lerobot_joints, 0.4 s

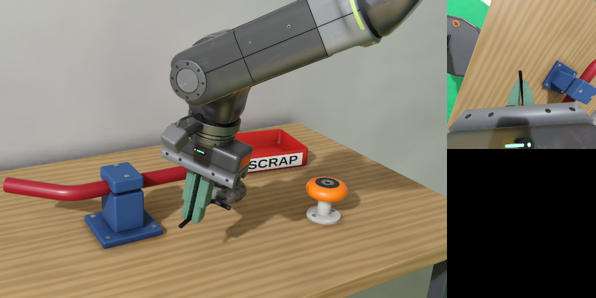R joints -37 16 101 0 51 -90, 428 197 95, 15 11 -98, 78 59 19, 6. Torso joints 380. Base. Camera -215 488 476, 82 -43 -37, -45 -89 4
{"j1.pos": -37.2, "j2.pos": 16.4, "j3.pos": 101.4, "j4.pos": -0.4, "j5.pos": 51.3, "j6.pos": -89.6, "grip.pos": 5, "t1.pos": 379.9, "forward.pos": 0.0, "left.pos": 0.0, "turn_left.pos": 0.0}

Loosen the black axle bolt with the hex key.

{"j1.pos": -35.8, "j2.pos": 4.4, "j3.pos": 113.4, "j4.pos": -0.1, "j5.pos": 23.3, "j6.pos": -89.4, "grip.pos": 0, "t1.pos": 379.8, "forward.pos": 0.0, "left.pos": 0.1, "turn_left.pos": 0.0}
